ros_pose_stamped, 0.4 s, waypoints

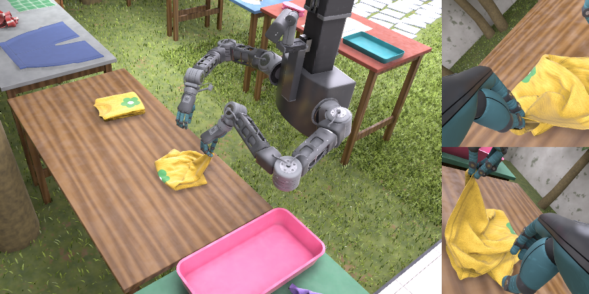R 468 -246 155, 7 6 -100, 70 71 9, 36, tips 15 21 124, 21 72 125, 4 72 125, -12 72 122. L 459 -14 167, -5 1 -100, -99 16 6, 0, tips 16 -40 125, 21 -51 126, 9 -53 126, -12 -47 122. Base. Camera 1093 1227 1335, -37 -68 -63, -90 44 6
right_pose: {position: {x: 0.4675, y: -0.2455, z: 0.1546}, orientation: {x: 0.381, y: 0.923, z: 0.043, w: 0.019}}
right_gripper: {position: 0.0360}
right_thumb: {thumb_x: 0.0150, thumb_y: 0.0213, thumb_z: 0.1243}
right_index: {index_x: 0.0210, index_y: 0.0722, index_z: 0.1251}
right_middle: {middle_x: 0.0040, middle_y: 0.0725, middle_z: 0.1253}
right_ring: {ring_x: -0.0123, ring_y: 0.0724, ring_z: 0.1220}
left_pose: {position: {x: 0.4588, y: -0.0144, z: 0.1670}, orientation: {x: 0.647, y: -0.762, z: -0.023, w: 0.016}}
left_gripper: {position: 0.0000}
left_thumb: {thumb_x: 0.0158, thumb_y: -0.0397, thumb_z: 0.1254}
left_index: {index_x: 0.0211, index_y: -0.0515, index_z: 0.1260}
left_middle: {middle_x: 0.0089, middle_y: -0.0528, middle_z: 0.1260}
left_ring: {ring_x: -0.0125, ring_y: -0.0470, ring_z: 0.1219}
base: {forward: 0.0000, left: 0.0000, turn_left: 0.000}

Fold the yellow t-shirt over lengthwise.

right_pose: {position: {x: 0.4630, y: -0.2364, z: 0.1415}, orientation: {x: 0.381, y: 0.923, z: 0.041, w: 0.016}}
right_gripper: {position: 0.0287}
right_thumb: {thumb_x: 0.0151, thumb_y: 0.0295, thumb_z: 0.1233}
right_index: {index_x: 0.0209, index_y: 0.0684, index_z: 0.1251}
right_middle: {middle_x: 0.0041, middle_y: 0.0691, middle_z: 0.1253}
right_ring: {ring_x: -0.0123, ring_y: 0.0714, ring_z: 0.1221}
left_pose: {position: {x: 0.4588, y: -0.0145, z: 0.1671}, orientation: {x: 0.647, y: -0.762, z: -0.023, w: 0.016}}
left_thumb: {thumb_x: 0.0217, thumb_y: -0.0845, thumb_z: 0.0977}
left_index: {index_x: 0.0184, index_y: -0.0237, index_z: 0.1110}
left_middle: {middle_x: 0.0049, middle_y: -0.0389, middle_z: 0.1182}
left_ring: {ring_x: -0.0125, ring_y: -0.0476, ring_z: 0.1219}
